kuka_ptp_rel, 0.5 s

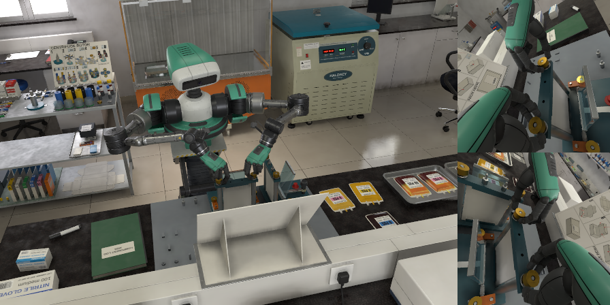R joints 101 35 -83 107 83 -63 20, 479 26 226, 0 -1 -100, 58 81 -1, 26, tips 14 26 124, 24 68 125, 7 67 125, -10 41 58, -22 40 53. L joints 104 67 -87 110 107 -63 -18, 480 178 226, -1 0 -100, -50 87 1, 25, tips 16 -27 124, 24 -67 125, 6 -67 125, -9 -40 58, -22 -40 53. Torso joints 240. Base. Camera 1816 -171 1187, -84 15 -52, 21 98 -4

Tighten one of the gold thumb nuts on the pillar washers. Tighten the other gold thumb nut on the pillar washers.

R: PTP_REL {A1 -5.14, A2 -13.36, A3 7.65, A4 -26.88, A5 27.38, A6 -22.37, A7 -68.88}
R: GRIP(24.7)
R: SET_thumb({thumb_x 1.1, thumb_y 1.9, thumb_z 0.0})
R: SET_middle({middle_x 0.0, middle_y 0.1, middle_z 1.1})
R: SET_ring({ring_x 0.1, ring_y -1.6, ring_z 8.0})
R: SET_little({little_x 0.3, little_y -1.3, little_z 7.5})
L: PTP_REL {A1 6.47, A2 -4.72, A3 -5.16, A4 13.13, A5 -35.15, A6 -16.79, A7 76.27}
L: GRIP(24.4)
L: SET_ring({ring_x 0.1, ring_y 0.0, ring_z 6.9})
L: SET_little({little_x 0.7, little_y 0.8, little_z 5.9})
SET_torso({t1 -1.3})
